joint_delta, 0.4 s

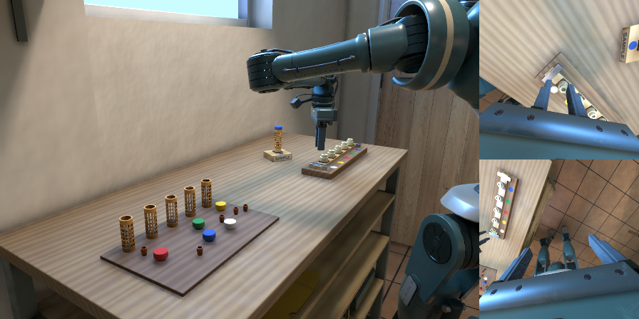R joints 115 35 -86 103 -65 103 -108, 399 -121 377, 0 0 -100, 0 -100 0, 110. L joints 63 65 -75 113 -104 85 -49, 406 292 97, 2 -1 -100, 99 -12 2, 29. Torso joints 479. Base. Camera -690 648 392, 95 -9 -29, -10 -100 0

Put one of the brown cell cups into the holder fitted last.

L450694517558547410487498 B500500500
